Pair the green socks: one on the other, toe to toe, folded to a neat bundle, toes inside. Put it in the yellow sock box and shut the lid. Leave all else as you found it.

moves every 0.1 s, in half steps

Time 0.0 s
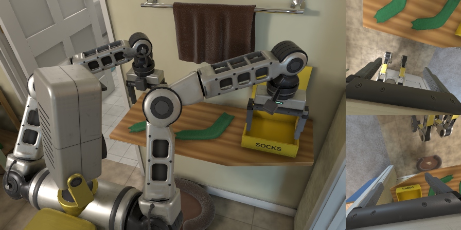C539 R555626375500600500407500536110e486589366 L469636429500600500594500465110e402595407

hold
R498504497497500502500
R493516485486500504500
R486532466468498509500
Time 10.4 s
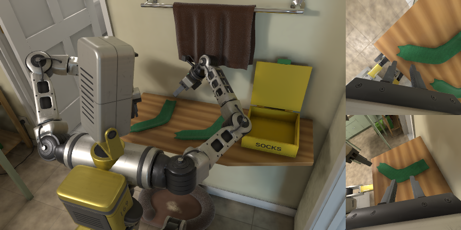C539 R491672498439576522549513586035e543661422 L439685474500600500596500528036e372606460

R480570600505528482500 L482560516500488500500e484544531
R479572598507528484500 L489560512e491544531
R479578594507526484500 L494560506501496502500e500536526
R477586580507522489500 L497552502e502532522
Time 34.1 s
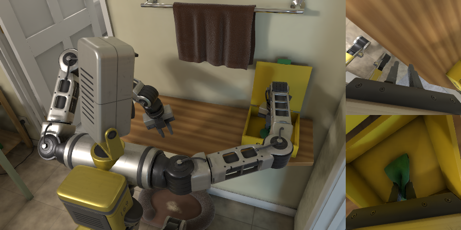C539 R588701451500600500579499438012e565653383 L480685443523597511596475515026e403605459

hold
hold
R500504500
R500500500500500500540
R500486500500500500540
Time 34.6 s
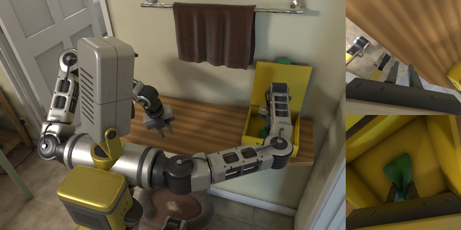C539 R588701451500600500579500438034e565654383 L480685443523597511596475515026e403605459

R500464500500500500540
R500434504503500501535
R503414508506498498500
R503410512508496497500
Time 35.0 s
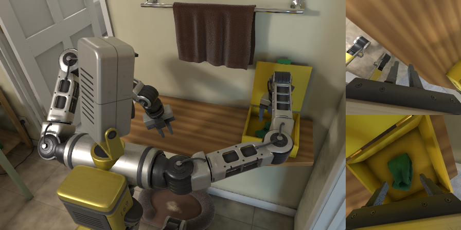C539 R588689452501600502579501439084e565650384 L480685443523597511596475515026e403605459

R504420514510496496500
R504452510
R502482503
hold
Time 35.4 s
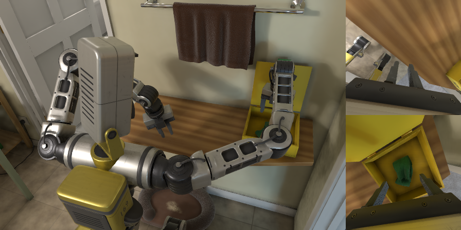C539 R589677454502600506580502440084e564646387 L480685443523597511596475515026e403605459

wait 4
R499502498
hold
hold
hold
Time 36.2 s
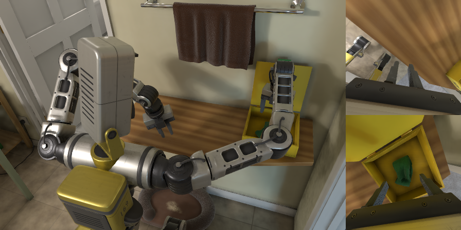C539 R589678454502600506580502440084e564646386 L480685443523597511596475515026e403605459

R504468510513496494493
R508436521526492488500
R511408529534488483500
R514398534539486480500
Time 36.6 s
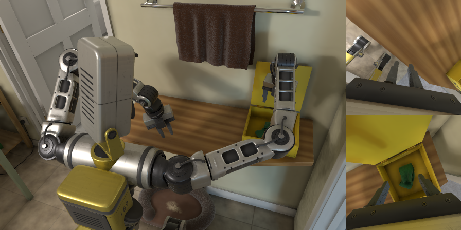C539 R590663458510596525584505446077e564644384 L480685443523597511596475515026e403605459

R515392538541486479500e498472482
R517392542542486476500e498474489
R517394546541486474500
R520402554541488474500
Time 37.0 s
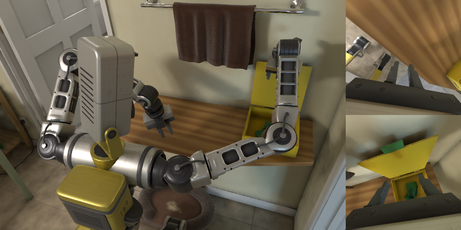C539 R594641468522581554590504457077e563639382 L480685443523597511596475515026e404605459

R526424568539490476500
R533454579534492479500
R529488572521494484500
R522508554509498492500
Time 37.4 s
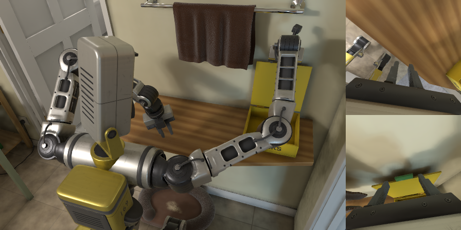C539 R600632482529565570593500463077e562637388 L480685443523597511596475515026e404605459

R512510530503500498500
hold
hold
hold
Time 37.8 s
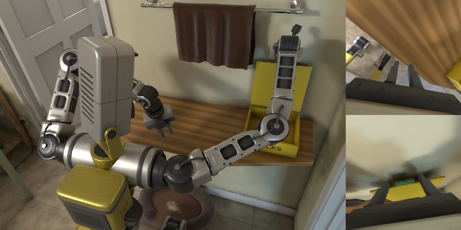C539 R601633485529564571593500462077e561637391 L480685443523597511596475515026e404605459

R500502500500500500467
hold
hold
hold
R497500499
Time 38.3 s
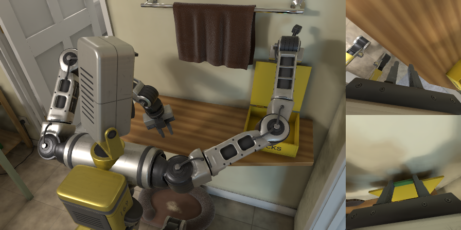C539 R601633485529564571593500462050e561638390 L480685443523597511596475515026e404605459

R493498488498500501500
R487498472497500502500
R482500452492500503500
R474502436489500505500
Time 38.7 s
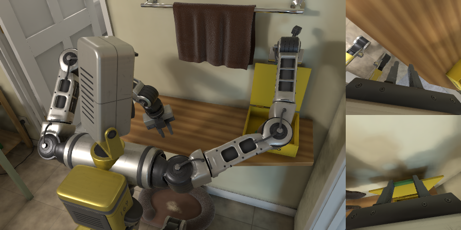C539 R599633479528566569593500463050e563638386 L480685443523597511596475515026e404605459

R468510419484500505500
R463520407484500505505
R463532403483500506500
R461542404483498506500
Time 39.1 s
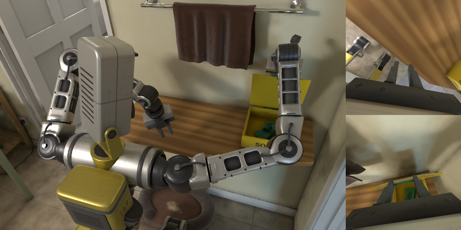C539 R591637460525574562592500462050e565642372 L480685443523597511596475515026e404605459

R461552409481498507500
R465562414481500507500
R469572420481500507500
R473580427481500507500
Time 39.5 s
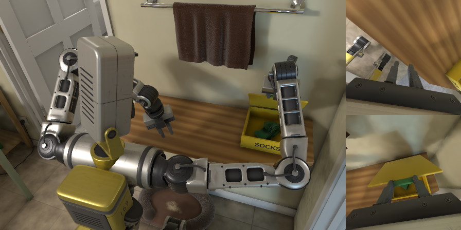C539 R584648444522581554593500462050e565648356 L480685443523597511596475515026e404605459

R477588437483500506500
R479594445483500506500
R483600454483500506500
R487600464483500506500
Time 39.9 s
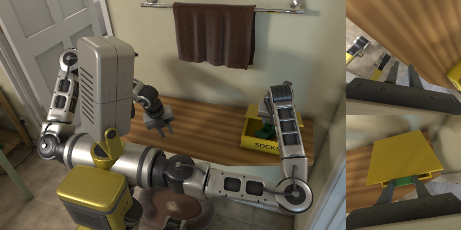C539 R579667431518588543593500463050e562653343 L480685443523597511596475515026e404605459

R491592475484500505500
R495578484487500506500e497508488
R496560490490500504500e500508496
R498542497492500503500
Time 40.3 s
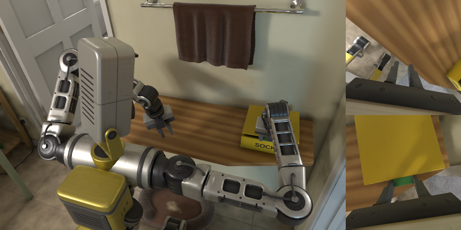C539 R577687426514593534593500463050e560655338 L480685443523597511596475515026e403606459

R499522498
hold
hold
R498482494498500501535
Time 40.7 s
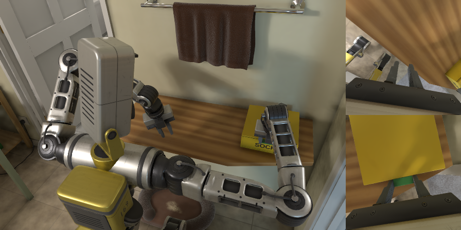C539 R577689426513594533593500463050e560655338 L480685443523597511596475515026e403606459

R495458489
R494428483
R490416476
R490424476
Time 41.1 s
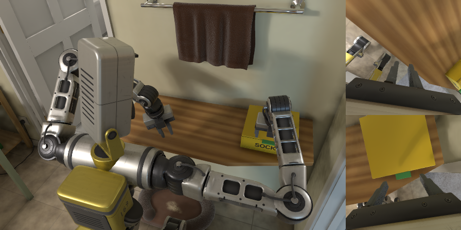C539 R576676422513594532593500463085e561654339 L480685443523597511596475515026e403606459

R492442479
R495468489
hold
R500500500
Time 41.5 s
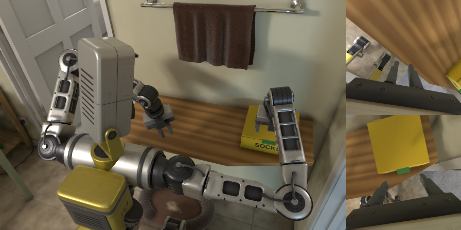C539 R574668419513594532593500463085e561654340 L480685443523597511596475515026e403606459

hold
hold
hold
hold
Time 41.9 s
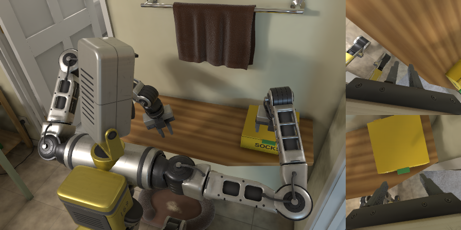C539 R574668419513594532593500463085e561654340 L480685443523597511596475515026e403606459

hold
hold
hold
hold
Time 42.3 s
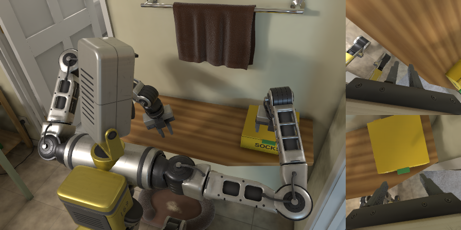C539 R574668419513594532593500463085e561654340 L480685443523597511596475515026e403606459

done
